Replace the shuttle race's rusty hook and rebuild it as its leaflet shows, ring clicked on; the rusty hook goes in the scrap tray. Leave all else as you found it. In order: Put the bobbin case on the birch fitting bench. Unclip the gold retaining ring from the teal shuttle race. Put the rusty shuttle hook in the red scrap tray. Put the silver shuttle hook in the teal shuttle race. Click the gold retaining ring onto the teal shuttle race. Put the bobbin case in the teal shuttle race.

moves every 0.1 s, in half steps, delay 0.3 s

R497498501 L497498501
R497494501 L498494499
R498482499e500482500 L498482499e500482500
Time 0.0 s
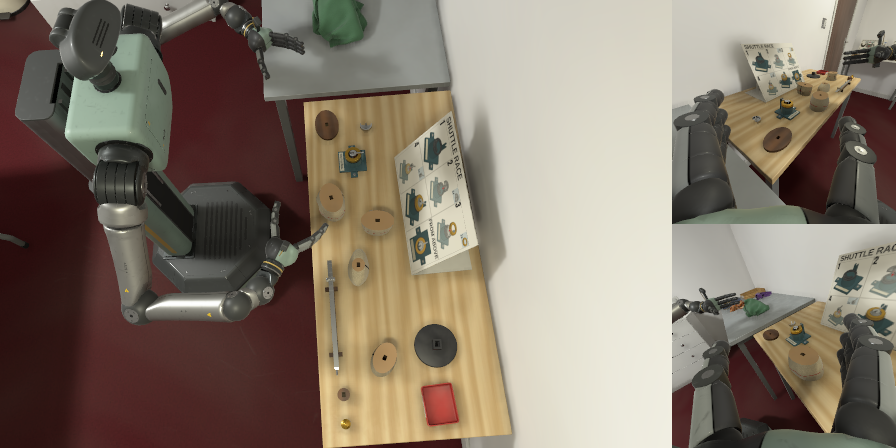C570 R463830369544507589587521455126t500425645i523574647m500574647r477574647e356832309 L448833509568507427426505432126t500576645i523426647m500426647r477426647e328837538

R498466499e500464500 L497466501e500464500
R497452501e501456498 L497452501e500456500
R497446501e503458499 L497444501e502458501
R498452499e503458499 L498452499e502460501
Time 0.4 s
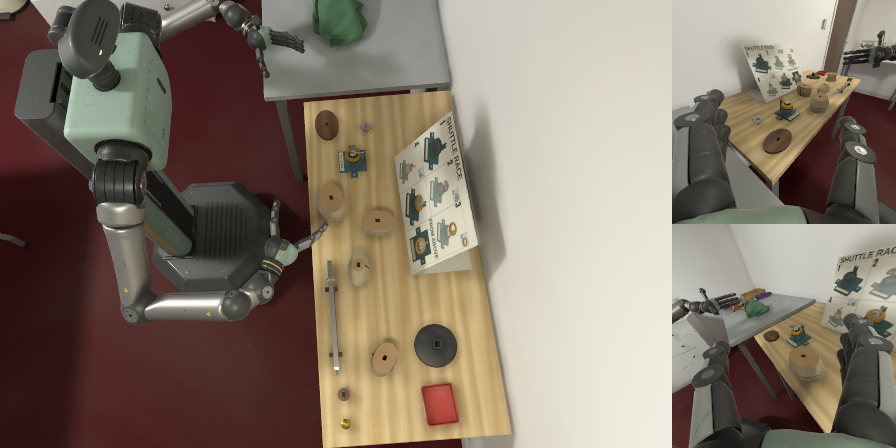C570 R464826369544507589587521455126t500425645i523574647m500574647r477574647e357828309 L448829509568507427426505432126t500576645i523426647m500426647r477426647e328833538

R498458499e500458500 L500460500e500460500
R497458501e500460500 L499458502e500460500
R499458502e500460500 L497458501e500458500
R497466501e500460500 L497466501e498460499
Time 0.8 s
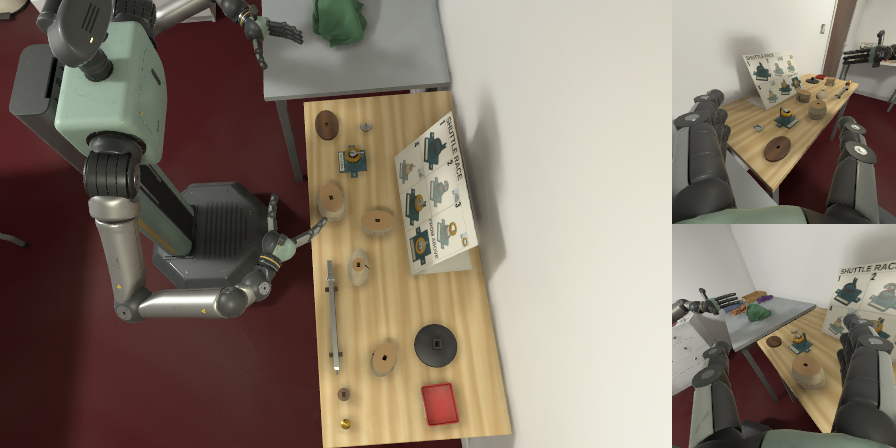C570 R463816369544507589587521455126t500425645i523574647m500574647r477574647e357819309 L448819509568507427426505432126t500576645i523426647m500426647r477426647e328824538

R498482499e499470502 L497482501e499470497
hold
hold
hold
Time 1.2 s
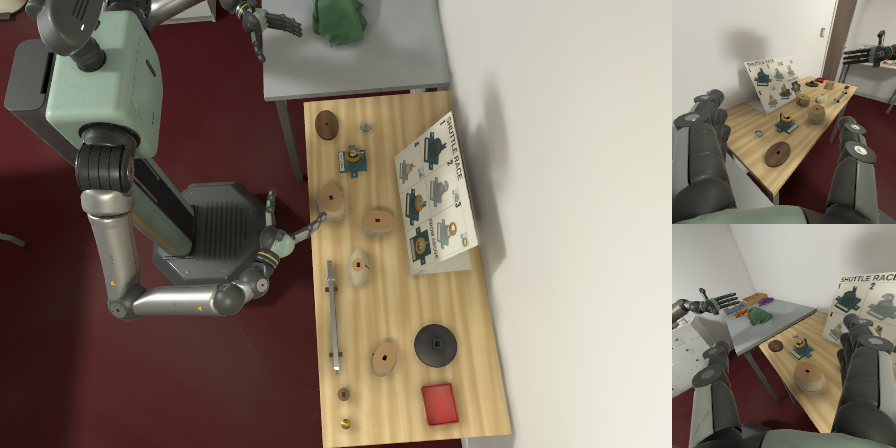C570 R463809369544507589587521455126t500425645i523574647m500574647r477574647e356811309 L448812509568507427426505432126t500576645i523426647m500426647r477426647e328816538

R497496501
hold
Li500498499r500498499
L498498499i500490495r500490495
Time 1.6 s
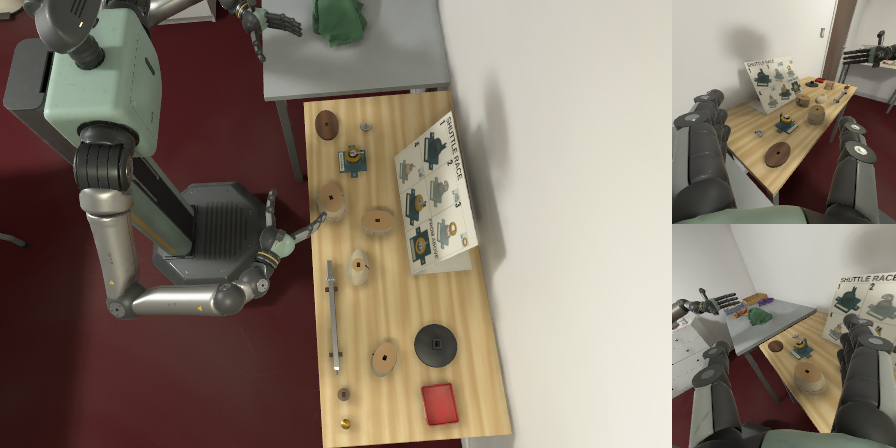C570 R464809369544507589587521455126t500425645i523574647m500574647r477574647e357810309 L448812509568507427426505432126t500576645i523426647m500426647r477426647e328816537

Li500486493r500486493
Li500480489r500480489
Li500485491r500485491
Li500487491r500487491
Li500491493r500491493
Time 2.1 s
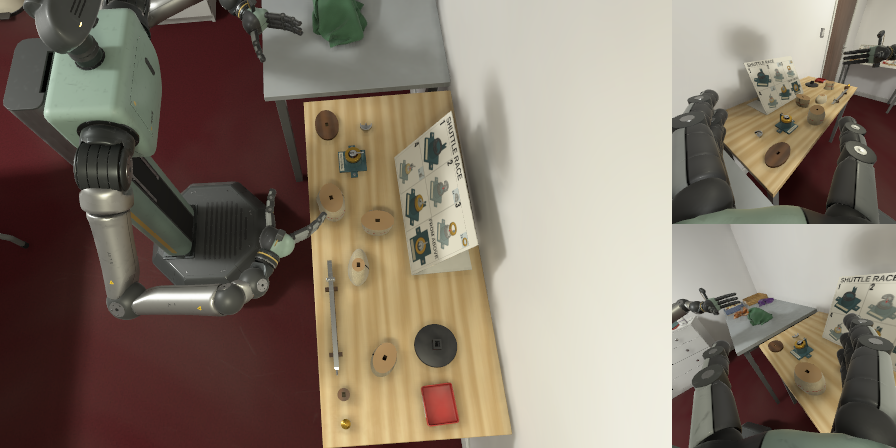C570 R464809369544507589587521455126t500425645i523574647m500574647r477574647e356810309 L448812509568507427426505432126t500576645i523416642m500426647r477416642e328816537

hold
Li500497497r500497497
Ri500503499r500503499
Ri500511495r500511495 Li500499499r500499499
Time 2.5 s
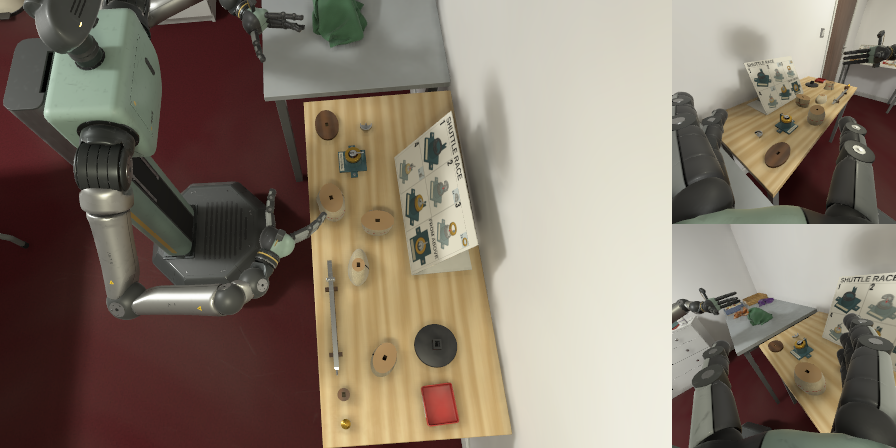C570 R464809369544507589587521455126t500425645i523574647m500574647r477574647e356810309 L448812509568507427426505432126t500576645i523399631m500426647r477399631e328816537

Ri500517491r500517491 Li500498498r500498498
Ri500521487r500521487
Ri500517489r500517489 Li500497497r500497497
Ri500512492r500512492
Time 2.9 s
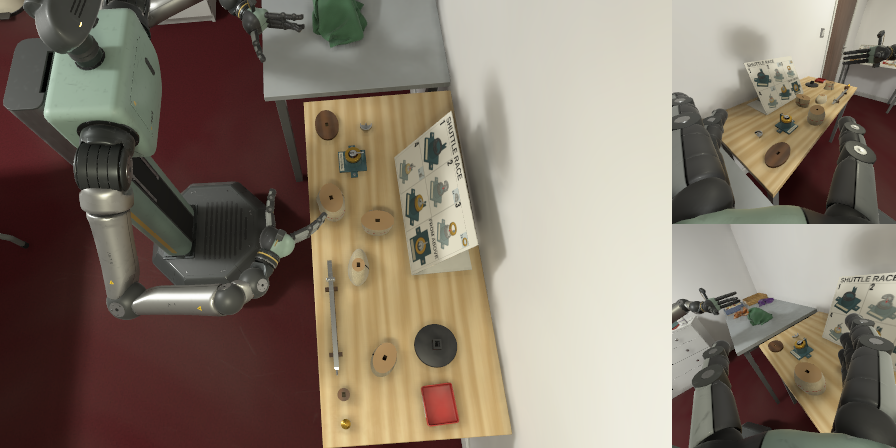C570 R464809369544507589587521455126t500425645i523580644m500574647r477580644e356810309 L448812509568507427426505432126t500576645i523400632m500426647r477400632e328816537

Ri500508494r500508494 Li500496496r500496496
hold
Li500497497r500497497
R501498505497502501500t500504500m500496500 Lt500496500m500504500
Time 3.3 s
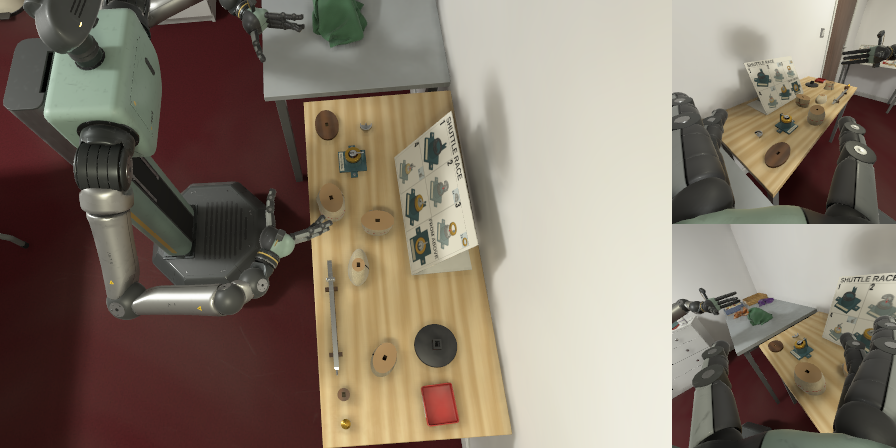C570 R464809369544507589587521455126t500424645i523599632m500574647r477599632e356810309 L448812509568507427426505432126t500576645i523400632m500426647r477400632e328816537

R505498515496504502500t500507500m500493500 Lt500493500m500508500
R512498531492506505500t500510500m500490500 Lt500490500m500510500
R522498548485510510500t500511500m500490500 Lt500489500i500497497m500510500r500497497
R530500562480514514500t500509500m500490500 L503498499502498501500t500491500m500510500
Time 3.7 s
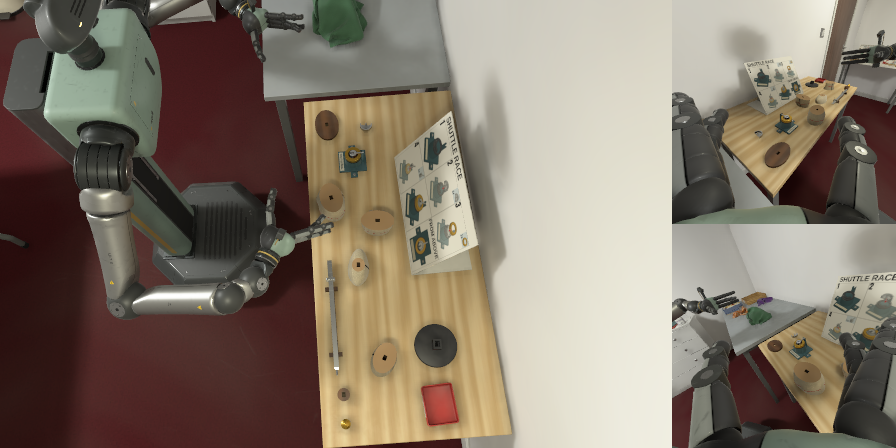C570 R464809370545509589586521454124t500428645i523603629m500570647r477603629e357811309 L448812509568507427426505432124t500572645i523400632m500430647r477400632e328816537

R534508572477516514500t500508500m500490500 L508498498502496504500t500492500m500511500
R536520575475518515500t500506499m500489499 L516498493504494509500t500494500m500511500
R538532576474518517500t500506499m500489499 L528498489508490514500t500494499m500511500
R537544574474518517500t500506499m500489498 L537502485512484519500t500494499m500511500
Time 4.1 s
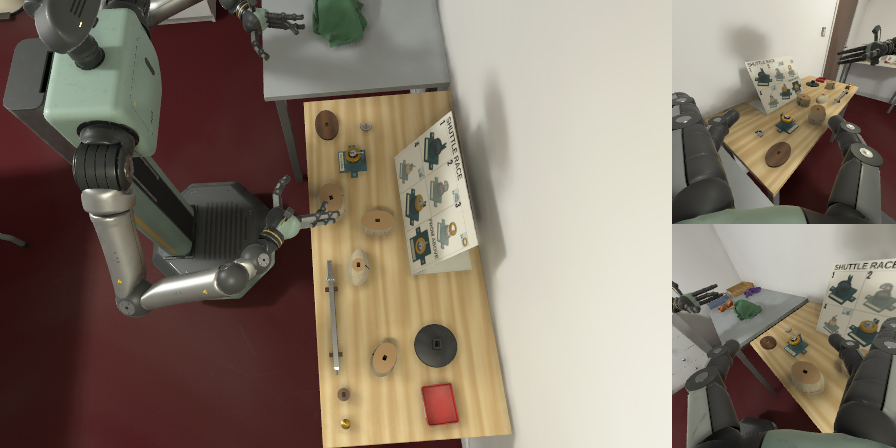C570 R471811383552525582579522443100t500439646i523603629m500557647r477603629e364813312 L449812509569508428427505431100t500561646i523401632m500443647r477401632e328816537

R537556571474518517500t500508500m500489495 L544508482512480523500t500493499m500511500
R533566566475516515500t500508500m500489490 L546520481513480524500t500492500m500505500
R530572562475516515500t500509500m500489487 L549534480515480525500t500491500m500505500
R530572562475516515500t500509496m500490489 L547550479515478525500t500491500
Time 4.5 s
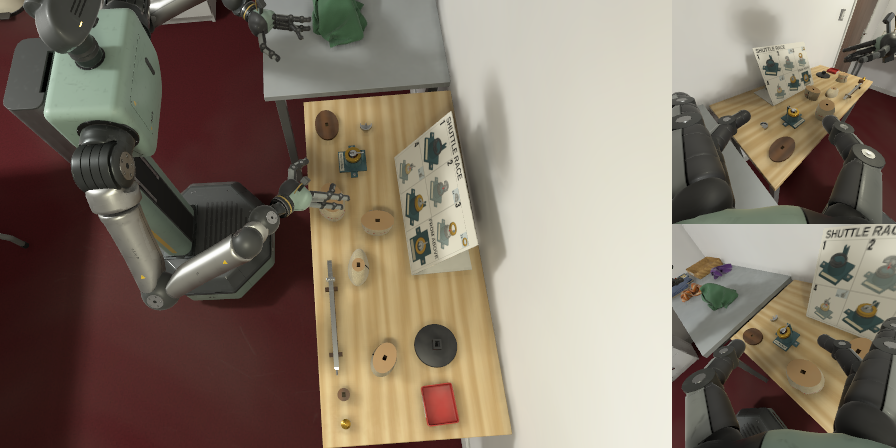C570 R480821399557547568568519430080t500446645i523603629m500543645r477603629e380816318 L457814505574523437435500424080t500554645i523401632m500456647r477401632e333817539

R530570562477516514500t500509493m500490494 L545562480513478524500t500491500
R531570565477516514500t500509490m500491497 L542570481514478527500t500494500i500498498m500514498r500498498
R533568566477516514500t500509488m500497499 L542570481514480527500t500502500i500496497m500501500r500496497
R536564568479514511500t500510490m500496500e541520599 L546570481515480525500t500501500m500498500
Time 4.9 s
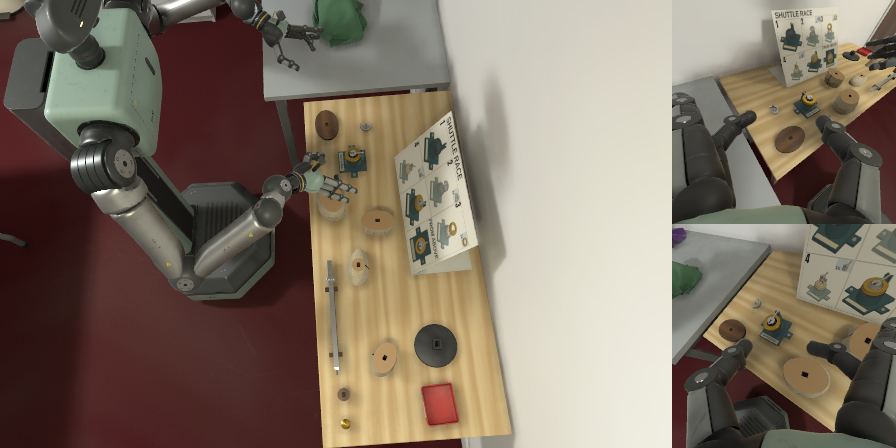C570 R487837413557564551558513419056t500456642i523603629m500530631r477603629e393820332 L468825502576544452448497415067t500545645i523401632m500460647r477401632e344819540

R537562571482512510500t500509493e535514593 L550572479514480523500t500498500
R534554567486510508500t500508497 L551564477513482522500
R533546562489508507500t500506500m500499500 L550558474512486519500
R527538549492508505500t500498502i500499500m500496498r500499500 L543546479508490514500
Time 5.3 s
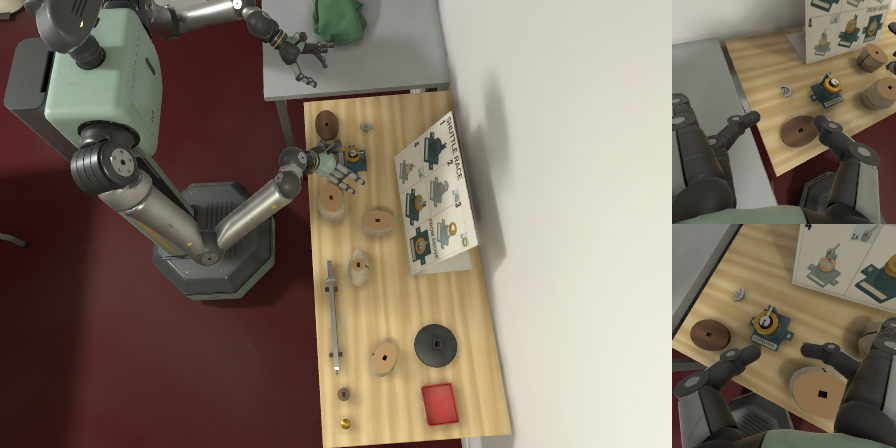C570 R495853428554576535549505413038t500468629i523603629m500524631r477603629e402824351 L479842498572562468462497408064t500544645i523398630m500462647r477398630e358822537

R518526536493506503500t500503501i500499500m500500499r500499500 L530534485505492510500
R510514522t500503500i500500499m500501500r500500499 L520518491504494505500
R504506512498502499500m500502501 L511508493503496502500
R502504504i500501500r500501500 L503504495
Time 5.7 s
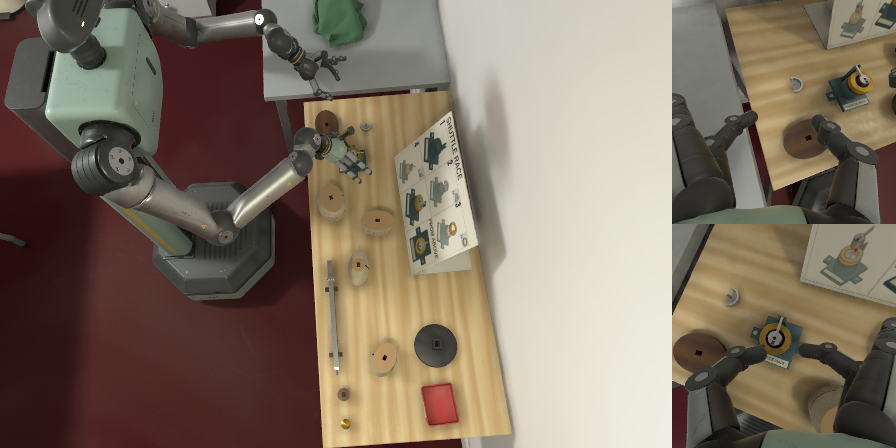C570 R501862440552581526544501410032t500472630i523601630m500521630r477601630e410821362 L489853495566572479470499405062t500541645i523397629m500461647r477397629e371825531

R502500501500502500500i500500501r500500501 L502502497
R500500500i500500501r500500501
hold
hold
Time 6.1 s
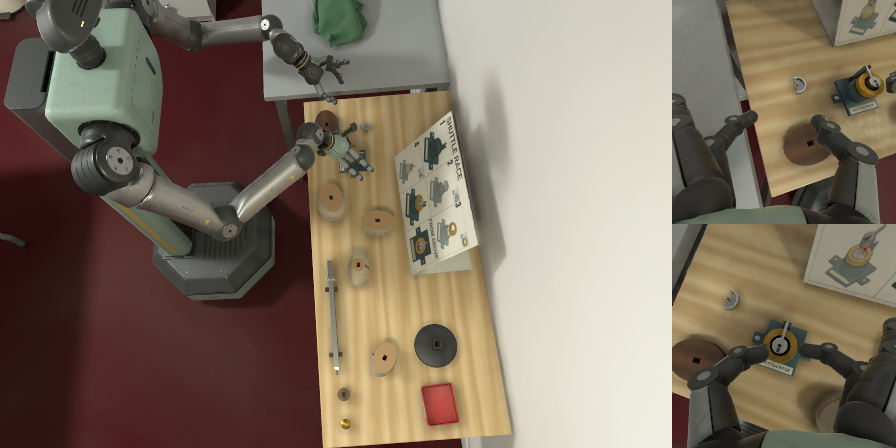C570 R502863442552582525543500410030t500475629i523603628m500523631r477603628e411820364 L491855494566573481472500404062t500541645i523397629m500461647r477397629e372825530

Ri500501499r500501499
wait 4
R497496498 L497496498
hold
hold
R497500498
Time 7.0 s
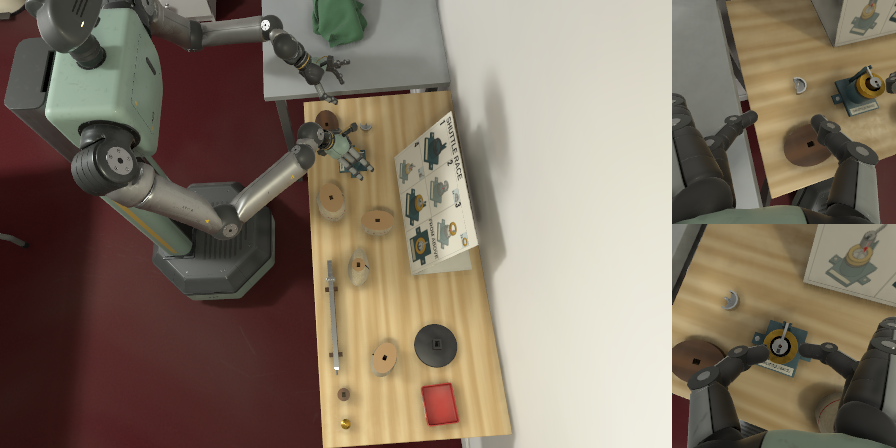C570 R502863442552582524542500409030t500475629i523602630m500523631r477602630e411820364 L491855494566573481472500404062t500541645i523397629m500461647r477397629e373825530

R498506499
R499514502500498500500
R500524504
R500532507e509494501
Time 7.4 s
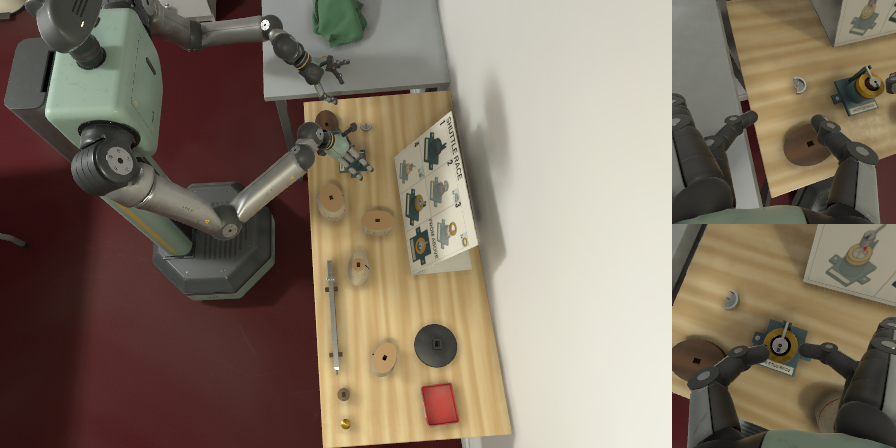C570 R502864442552582524543500409030t500475629i523602630m500523631r477602630e411820364 L491854494566573481472500404062t500541645i523397629m500461647r477397629e372825530

R500530504e507494500
R497520501e504496500
R497514498 L497498498
R497508498
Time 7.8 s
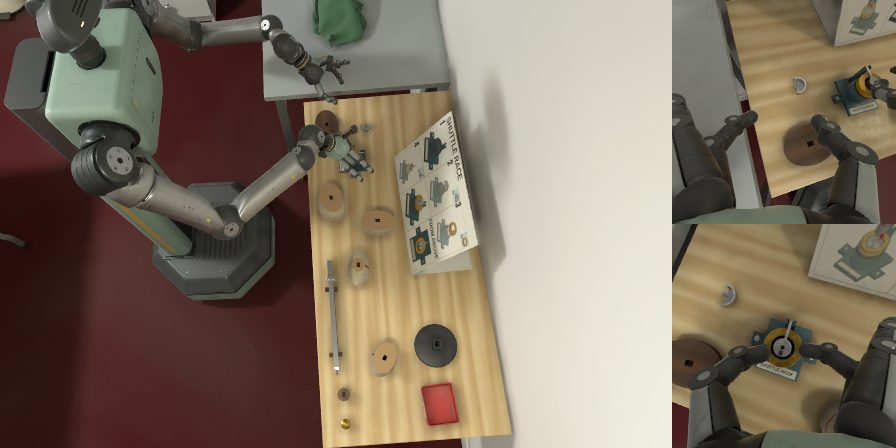C570 R502870443552582525543500410030t500475629i523602630m500523631r477602630e412820364 L491854494566573481472500404062t500541645i523397629m500461647r477397629e372825530

R498504499
hold
hold
hold
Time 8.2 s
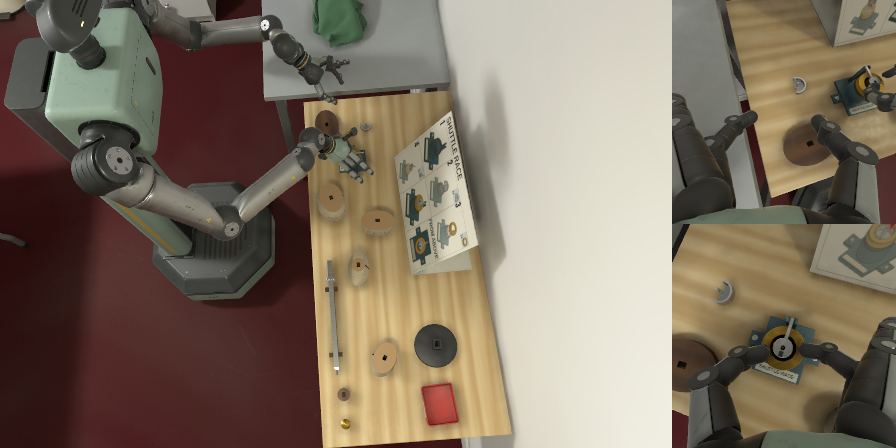C570 R502873443552582525543500410030t500475629i523602630m500523631r477602630e412819364 L491854494566573481472500404062t500541645i523397629m500461647r477397629e372825530

Rt500503500i500501499m500497500r500501499
Rt500505500m500495500
Rm500495500
Rt500504500m500495500
Rt500503500m500495500
Rt500503500m500495500
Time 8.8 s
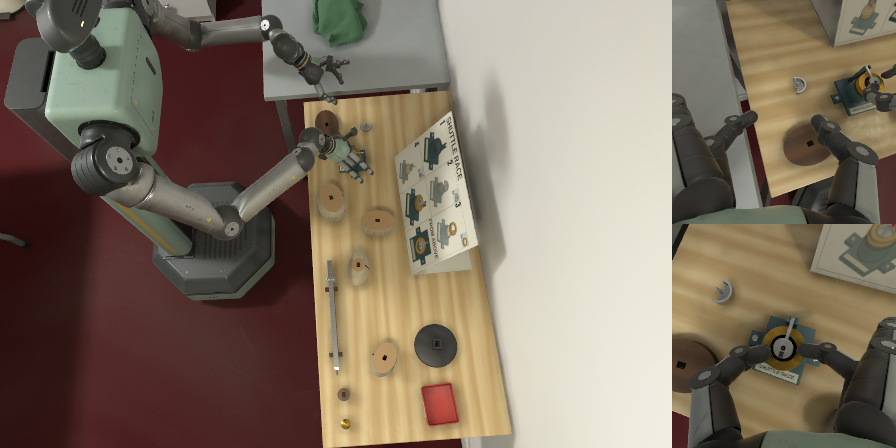C570 R502873444552582525543500410024t500478629i523601631m500520631r477601631e412819364 L491854494566573481472500404062t500541645i523397629m500461647r477397629e372825530

Rt500503499m500495500
Rt500504499m500495500
Rt500500499m500498499
Rt500502498i500500499m500495497r500500499
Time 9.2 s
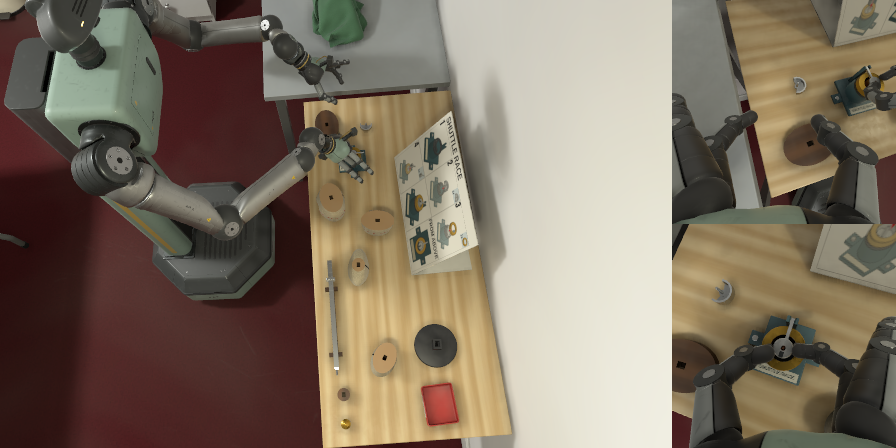C570 R502873444552582525543500410016t500481630i523601631m500515631r477601631e412819364 L491854494566573481472500404062t500541645i523397629m500461647r477397629e372825530

Rt500504497i500497503m500491495r500497503
Rt500505497i500494505m500491495r500494505
R498496499t500507497i500493505m500490495r500493505
R498494499i500493505r500493505
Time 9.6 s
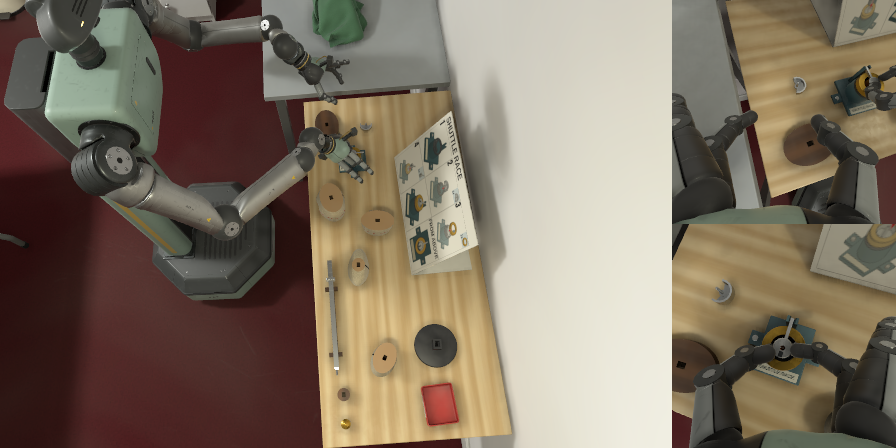C570 R502873444552582525543500410015t500481629i523600632m500514631r477600632e412819364 L491854494566573481472500404062t500541645i523397629m500461647r477397629e372825530

R498486499i500494504r500494504
R498474496i500493504r500493504
R498464496
R498460499i500494504r500494504
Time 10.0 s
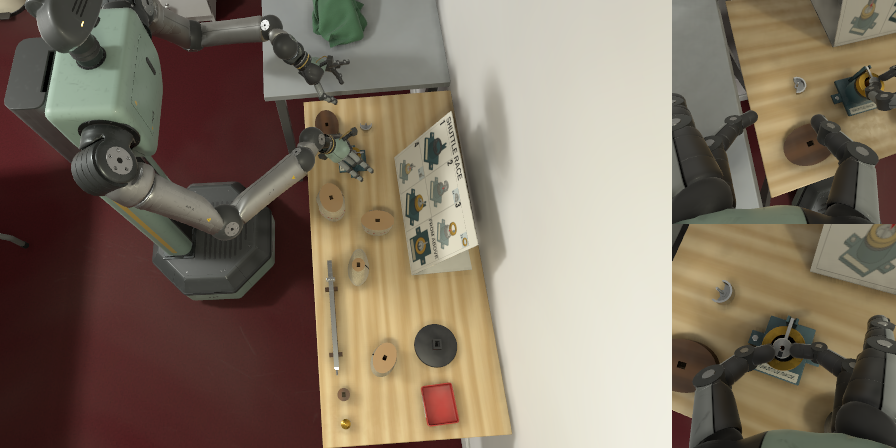C570 R502872444552582525543500410015t500481630i523592638m500514631r477592638e412819364 L491854494566573481472500404062t500541645i523397629m500461647r477397629e372825530

R493458500i500494503m500489494r500494503
R485458502
R465464507498500499500
R441474513495500497500i500497501r500497501
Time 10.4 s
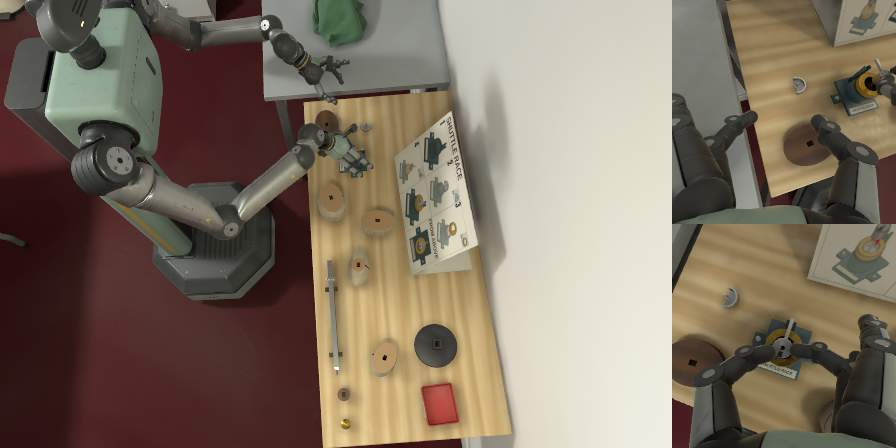C570 R502865443552582525543500410015t500481630i523585642m500514631r477585642e412820365 L491854494566573481472500404062t500541645i523397629m500461647r477397629e372825530

R428508515494500499500
R433554514494500499500
R440580511
R441580509497502498500
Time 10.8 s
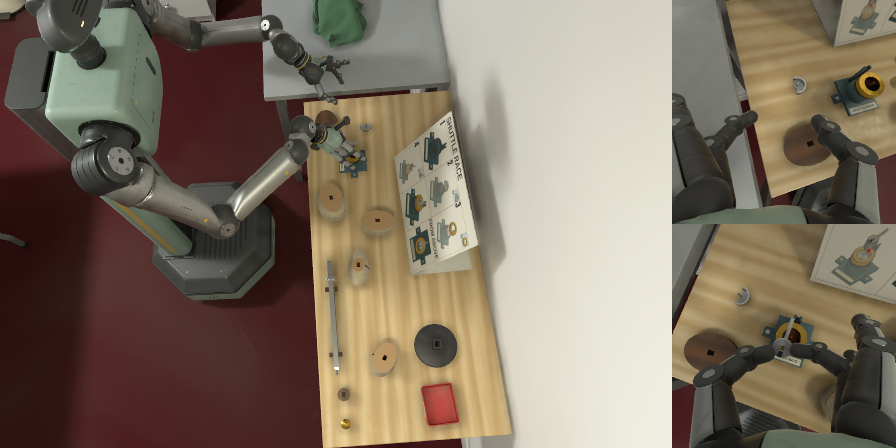C570 R493859446553581523543497410015t500481630i523580644m500514631r477580644e407823364 L491854494566573481472500404062t500541645i523397629m500461647r477397629e372825530

R446562508
R454544507498500499500
R468526507
R480514502
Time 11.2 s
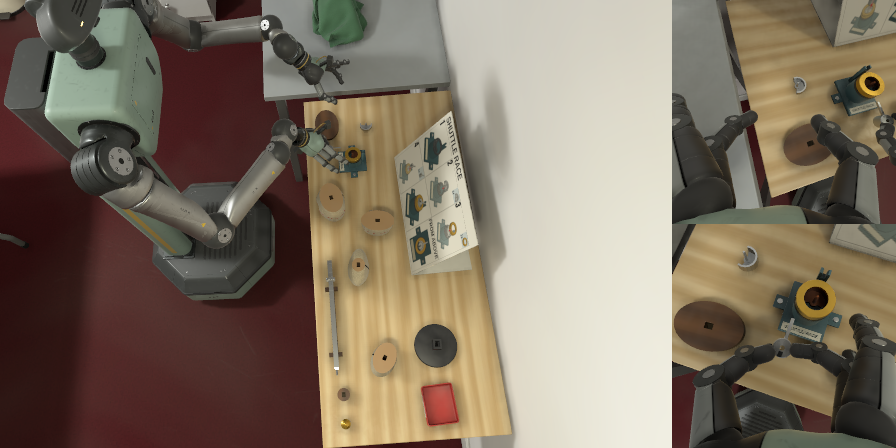C570 R480875448554582520542494410015t500481630i523579644m500514631r477579644e406823357 L491854494566573481472500404062t500541645i523397629m500461647r477397629e372825530

R488508500
hold
hold
R498498499
